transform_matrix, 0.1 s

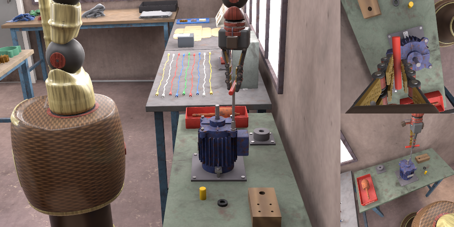R 560 -208 337, -1 1 -100, -89 46 1, 13. Base. Camera 153 -1464 796, 14 91 -39, 98 -18 -5
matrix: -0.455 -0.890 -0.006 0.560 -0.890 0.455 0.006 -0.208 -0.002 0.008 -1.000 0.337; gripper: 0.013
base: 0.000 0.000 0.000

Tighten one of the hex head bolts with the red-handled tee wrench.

matrix: -0.820 -0.573 -0.002 0.560 -0.573 0.819 0.003 -0.209 0.000 0.003 -1.000 0.336; gripper: 0.000
